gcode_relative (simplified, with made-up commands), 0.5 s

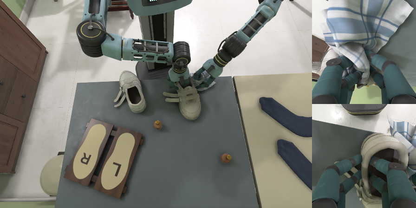R 429 -17 53, 0 0 -100, 2 100 0, 1, tips 18 -8 129, 19 8 130, -19 6 130, -19 -8 130. L 447 79 49, 13 -56 -82, 88 45 -16, 0, tips 20 4 132, 19 -10 133, -19 0 128, -19 11 134. Base. Camera 818 -168 795, -39 3 -92, 23 97 -6

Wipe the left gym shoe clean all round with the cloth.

T1 G91 G1 X0.0 Y0.0 Z0.0 A0.0 B0.0 C0.0 S0.0
T2 G91 G1 X-20.5 Y1.0 Z0.3
T2 M100 (thumb) -1.0 -1.0 -1.0
T2 M100 (index) 0.0 1.0 -2.0
T2 M100 (middle) 0.0 1.1 -1.0
T2 M100 (ring) 0.0 -0.9 -2.0
